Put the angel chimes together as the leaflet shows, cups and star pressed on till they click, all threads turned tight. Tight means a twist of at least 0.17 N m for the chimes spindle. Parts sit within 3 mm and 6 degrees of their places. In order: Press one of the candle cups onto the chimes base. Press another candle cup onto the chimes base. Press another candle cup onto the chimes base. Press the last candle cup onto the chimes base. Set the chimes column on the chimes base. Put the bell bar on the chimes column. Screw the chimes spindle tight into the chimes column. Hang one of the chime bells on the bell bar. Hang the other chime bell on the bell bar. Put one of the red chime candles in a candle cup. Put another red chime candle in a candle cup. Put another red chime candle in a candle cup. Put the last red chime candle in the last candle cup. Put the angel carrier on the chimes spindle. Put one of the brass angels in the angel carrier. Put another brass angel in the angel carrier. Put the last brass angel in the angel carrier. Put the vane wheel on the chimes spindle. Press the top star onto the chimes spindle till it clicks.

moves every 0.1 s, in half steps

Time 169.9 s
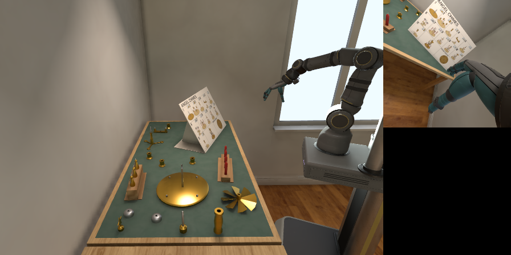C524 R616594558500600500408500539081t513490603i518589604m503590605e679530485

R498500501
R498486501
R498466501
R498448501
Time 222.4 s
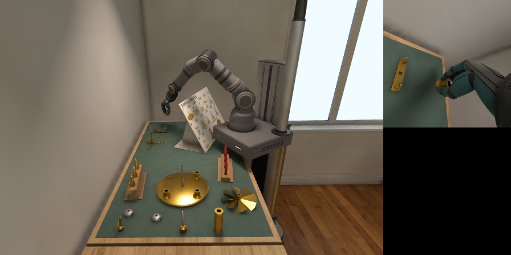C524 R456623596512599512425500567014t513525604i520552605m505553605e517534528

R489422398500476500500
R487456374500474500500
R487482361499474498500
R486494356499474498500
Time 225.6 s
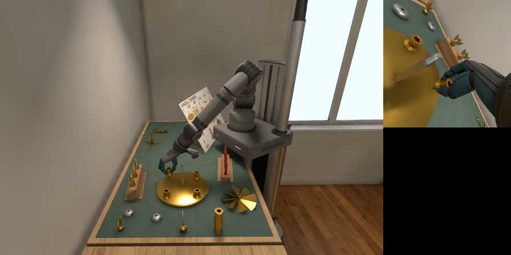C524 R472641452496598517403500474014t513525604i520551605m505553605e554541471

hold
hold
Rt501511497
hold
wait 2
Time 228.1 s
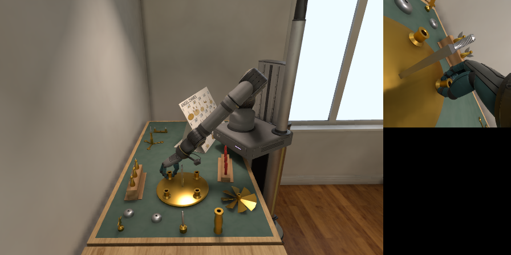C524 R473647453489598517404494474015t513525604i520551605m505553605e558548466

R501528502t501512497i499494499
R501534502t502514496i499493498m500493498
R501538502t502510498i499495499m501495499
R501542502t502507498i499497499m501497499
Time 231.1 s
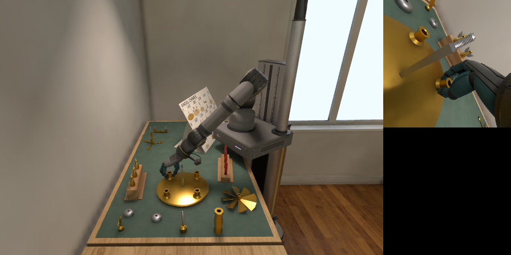C524 R473647453489598518403494475020t512524604i520555606m505557606e559548466

Rt501494500i500508499m500505499
Ri500508499
R498494501i500504499
R498476501t500498500i500501500
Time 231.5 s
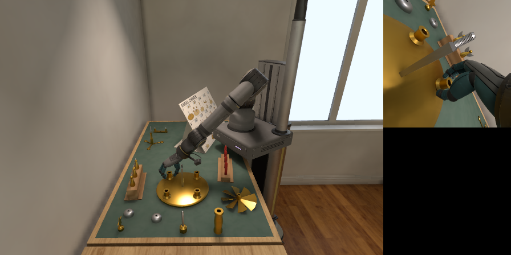C524 R473647453489598518403494475031t513518604i520563605m505562605e559548466

R500454500499498498500t500496500i500502500m500503500
R502426499496492498500
R505404493496484498500
R512388483495478497500
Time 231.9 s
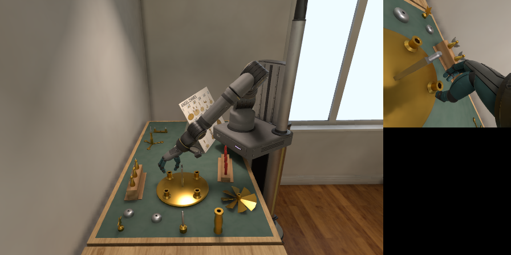C524 R473637452489598516404494471037t512515604i520565605m505564605e559540471

R523384465495474497500
R538392443495472494500
R552410424495470494500
R562436408495470494500
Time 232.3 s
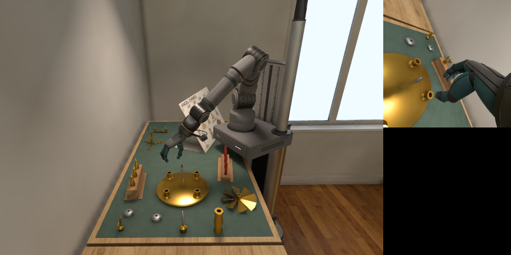C524 R479619444489599512410495457038t512514604i520565605m505564605e562528483

R568460397495470494500
R573478391495470494500
R574490388495470494500
R575496387494470492500
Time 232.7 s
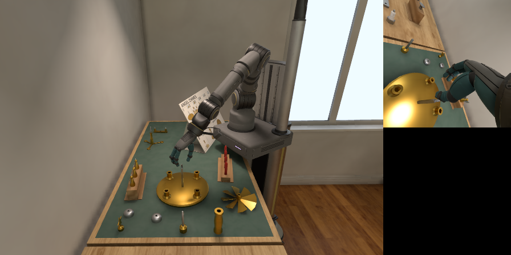C524 R490614427491599508418497442038t512514604i520565605m505564605e565526485

R575500387494470492500
R575500387494470492500
R575498387494470492500
R575498389496470493500
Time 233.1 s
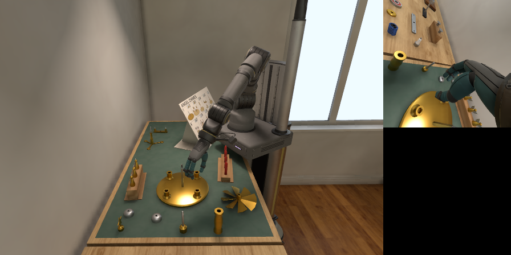C524 R503614408494600503429498429038t512514604i520565605m505564605e564529482

R573500391496472493500
R568508397496472493500
R559520411496476493500
R544538433496478493500
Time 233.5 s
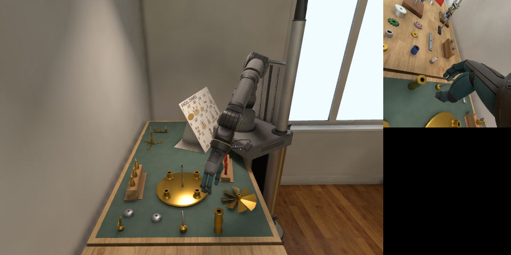C524 R515615390497600502441500419038t512514604i520565605m505564605e562534476

R529550456496482495500
R513552479496486495500
R505542491497490497500
hold
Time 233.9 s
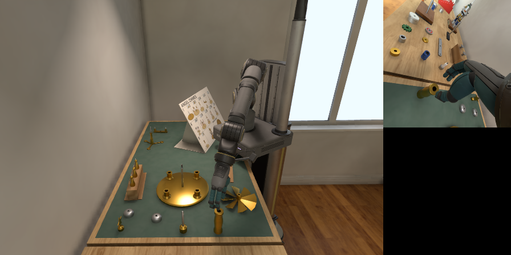C524 R519623385500600500448500414038t512514604i520565605m505564605e559539472

hold
R498502501
hold
hold
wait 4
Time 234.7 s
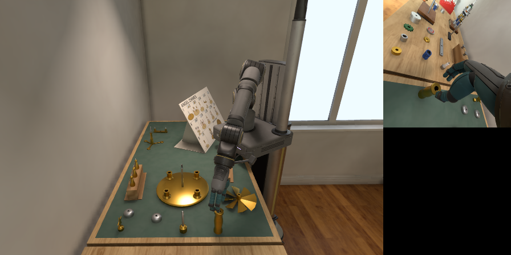C524 R519624384500600500449500414038t512514604i520565605m505564605e558539471

R499516506
R499534506
R499550506
R500552503t500503500i500498500m500497500
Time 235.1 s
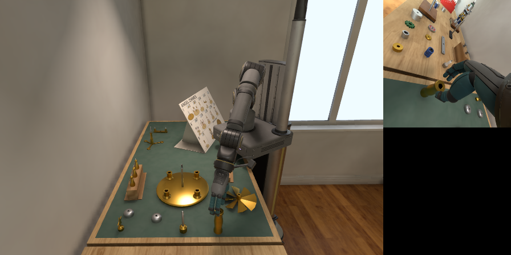C524 R519630385500600500449500414037t512515604i520565605m505564605e558541470

R500546503t500505500i500496500m500495500
R498534501t500505500m500495500
R498522501t500504500i500496500m500495500
Rt500504500i500497500m500495500
